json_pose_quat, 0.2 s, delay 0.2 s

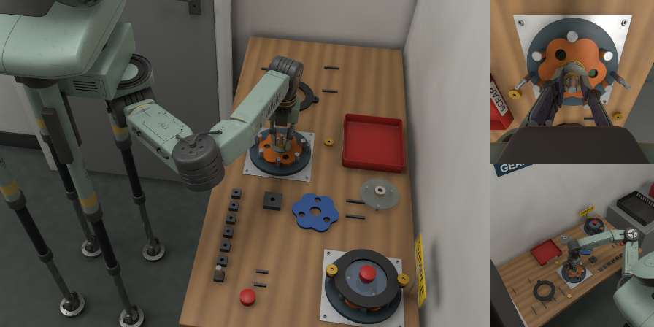R 615 74 54, 0 0 -100, -100 1 0, 28. Base. Camera 666 -957 1140, -10 65 -76, 99 15 0
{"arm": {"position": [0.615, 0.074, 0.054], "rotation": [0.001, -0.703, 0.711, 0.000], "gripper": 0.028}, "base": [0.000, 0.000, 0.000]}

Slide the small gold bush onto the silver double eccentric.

{"arm": {"rotation": [-0.001, -0.703, 0.711, -0.003], "gripper": 0.043}}
